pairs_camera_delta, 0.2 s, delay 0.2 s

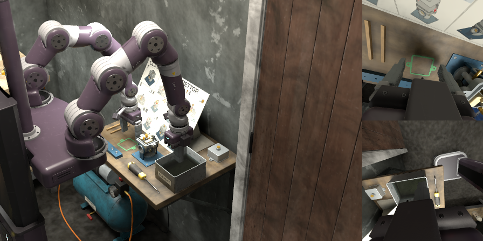R -7 134 1748, 0 83 55, -78 35 -52, 0. L -215 55 2107, 0 83 55, 71 39 -59, 83. Base. Camera 1255, 0 -83 -55

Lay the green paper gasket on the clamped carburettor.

R: position x=+0 y=+0 z=+0 | L: position x=-1 y=+0 z=+1 | base forward=+0 left=+0 turn_left=+0.0
